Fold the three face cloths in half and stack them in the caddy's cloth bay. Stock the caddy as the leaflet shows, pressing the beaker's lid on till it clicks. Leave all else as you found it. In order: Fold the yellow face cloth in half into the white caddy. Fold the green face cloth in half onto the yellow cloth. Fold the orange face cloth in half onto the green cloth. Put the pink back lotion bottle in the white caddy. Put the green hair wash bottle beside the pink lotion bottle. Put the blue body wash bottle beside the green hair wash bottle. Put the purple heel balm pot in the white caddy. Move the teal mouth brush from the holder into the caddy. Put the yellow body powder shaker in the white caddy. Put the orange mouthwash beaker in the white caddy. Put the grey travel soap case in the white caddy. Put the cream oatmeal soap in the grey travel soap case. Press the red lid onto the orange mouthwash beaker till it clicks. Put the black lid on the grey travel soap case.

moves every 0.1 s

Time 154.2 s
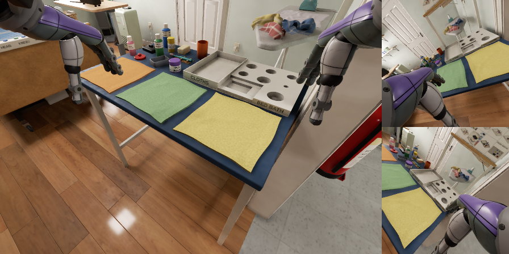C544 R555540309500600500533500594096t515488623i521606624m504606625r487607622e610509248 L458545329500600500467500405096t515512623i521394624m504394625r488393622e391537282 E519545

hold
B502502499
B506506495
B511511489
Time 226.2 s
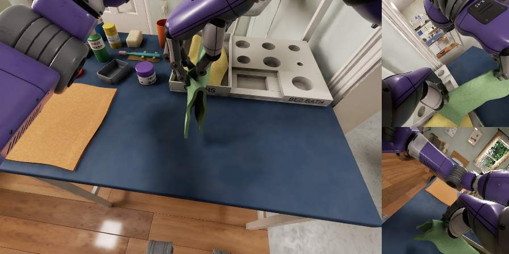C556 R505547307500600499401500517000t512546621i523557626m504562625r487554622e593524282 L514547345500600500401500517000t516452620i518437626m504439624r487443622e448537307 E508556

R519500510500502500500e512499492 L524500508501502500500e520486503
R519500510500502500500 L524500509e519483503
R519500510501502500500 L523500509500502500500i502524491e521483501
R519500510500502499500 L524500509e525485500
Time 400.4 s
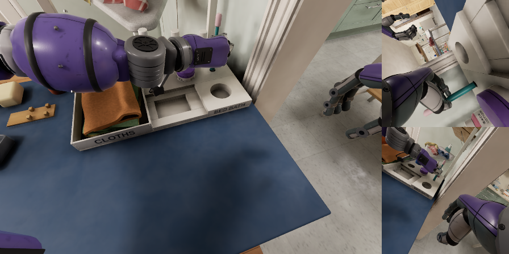C556 R567553290500600500478500598034t515522624i521571626m504571625r488572622e626519215 L517555352523519595403497524007t515466624i523443625m506446625r490457556e412525294 E508556

L500504500e502496501
L500505500e502499501
L500506500e502500501
L500506500e502500501
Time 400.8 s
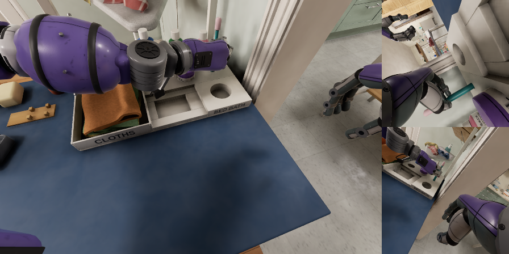C557 R566558291500600500479500598034t515522624i521571626m504571625r488572622e624525216 L516563354524519595403497525007t515466624i523443625m506446625r490457556e412530297 E508556

L500506500
L500506500
L500506500
L500505500
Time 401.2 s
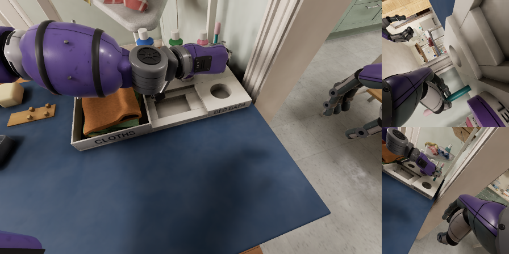C557 R566559291500600500479500598034t515522624i521571626m504571625r488572622e624525216 L516565354524519595403497525007t515466624i523443625m506446625r490457556e412531297 E508556

L500506500
L500506500e502500501
L500506500e503498502
L500505500e501498501
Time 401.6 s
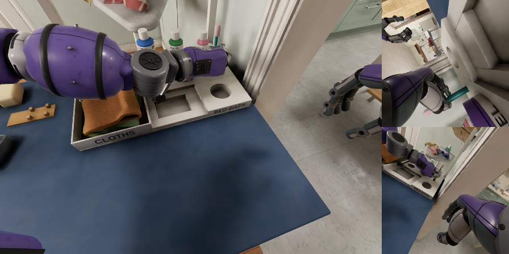C557 R566559291500600500479500598034t515522624i521571626m504571625r488572622e624525216 L516567354524519595403497525007t514466624i523443625m506446625r490457556e413531298 E508556

L500500500500500500500t503488497i499508497m500505498
Lt504487496
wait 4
Lt502490497i499506498m499504498
Lt501496499i499502499m500501499
Lt500501500i500499500m500499500
Lt500501500i500499500
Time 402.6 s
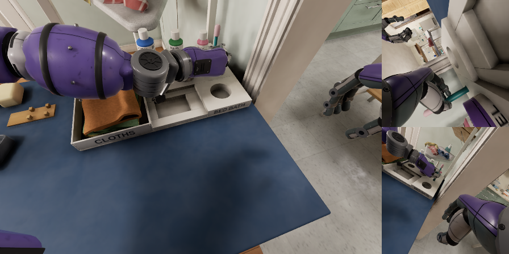C557 R566559291500600500479500598034t515522624i521571626m504571625r488572622e624525216 L516567354524519595403497525009t514468625i524442625m506445625r490457556e413531298 E508556

L500500500t500502500i500498500m500498500
Lt500502500i500498500m500497500
Lt501504500i500495500m500494500r500501501
Lt501509500i500490500m500487500r500502505
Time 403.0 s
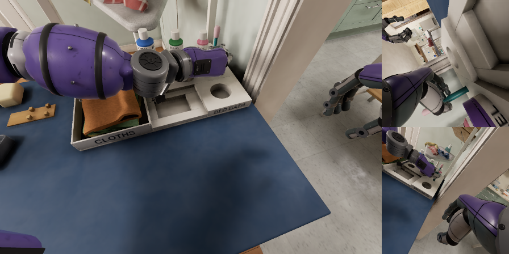C557 R566559291500600500479500598034t515522624i521571626m504571625r488572622e624525216 L516567354524519595403497525017t515471625i524438625m506440625r490457557e413531298 E508556

Lt501511500i500488500m500485500r500501505
Lt500507500m500489500r500501505
Li500495500r500501505
Lr500501504
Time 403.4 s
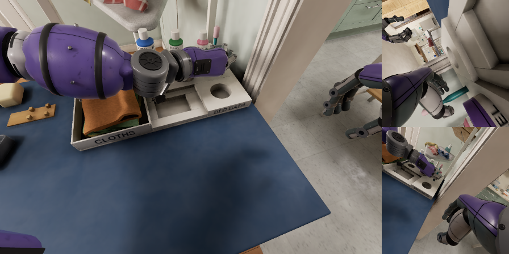C557 R566559291500600500479500598034t515522624i521571626m504571625r488572622e624525216 L516567354524519595403497525037t515479625i524427625m507427625r490459564e413531298 E508556

Lr500501503
hold
hold
L499498496
